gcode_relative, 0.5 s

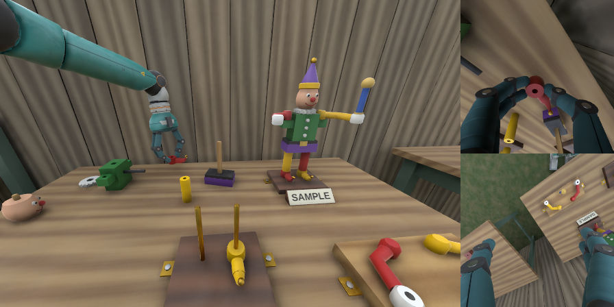R 517 -339 1222, 0 0 -100, 0 100 0, 126, tips 0 -75 146, 12 74 147, -12 74 147. L 553 432 849, -3 -16 -99, 97 -25 1, 21, tips 0 18 146, 12 -19 146, -12 -22 147. Base. Head 25 22. Camera 192 39 1060, 84 39 -38, 42 -91 0

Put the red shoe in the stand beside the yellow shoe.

T2 G91 G1 X-55.7 Y-68.7 Z57.6 A0.0 B0.1 C-22.2 S5.8
T2 M100 (thumb) 0.0 -2.6 -0.7
T2 M100 (index) 0.0 2.1 -0.8
T2 M100 (middle) 0.0 2.5 -1.1
